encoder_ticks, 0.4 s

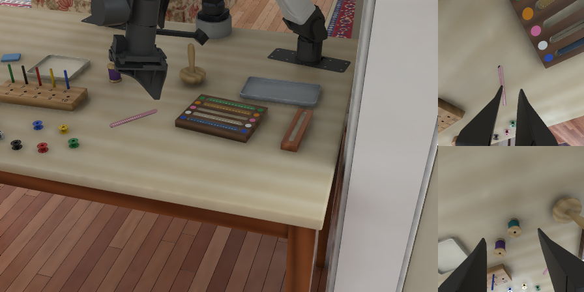R joints 48 15 88 72 91 46, 261 -34 896, 8 5 -100, -4 100 5, 75. L joints 25 38 67 64 86 -16, 460 112 842, 15 -14 -98, 66 75 0, 25. Camera 1263 689 1366, -73 -39 -56, -46 89 -2
2596,2217,3051,2862,3089,2573,75,2337,2479,2805,2776,3031,1869,25

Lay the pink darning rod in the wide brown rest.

2596,2217,3051,2862,3089,2573,75,2361,2595,2649,2807,3071,2030,25
